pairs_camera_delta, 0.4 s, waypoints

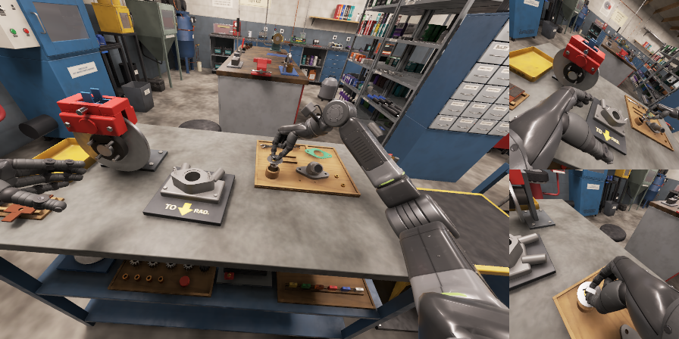R 73 -47 618, -43 82 38, -52 -57 63, 1, tips 15 36 124, 16 58 126, 7 44 67, -10 40 59, -21 40 54. L -328 25 327, 82 13 56, 43 53 -74, 96, tips 15 12 123, 21 -106 124, 4 -106 125, -13 -107 122, -28 -104 102. Base. Head -26 28. Camera 437, 9 -78 -62

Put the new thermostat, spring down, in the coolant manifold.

R: position x=-1 y=-3 z=-4 rotation rx=+0.0 ry=-0.1 rz=-0.1 grip=-1 thumb thumb_x=+2 thumb_y=+16 thumb_z=-6 index index_x=+3 index_y=-18 index_z=-7 middle middle_x=+0 middle_y=+1 middle_z=-4 ring ring_x=-1 ring_y=+2 ring_z=-3 little little_x=+0 little_y=+1 little_z=-2 | L: position x=+0 y=+0 z=+0 | base forward=+0 left=+0 turn_left=+0.0
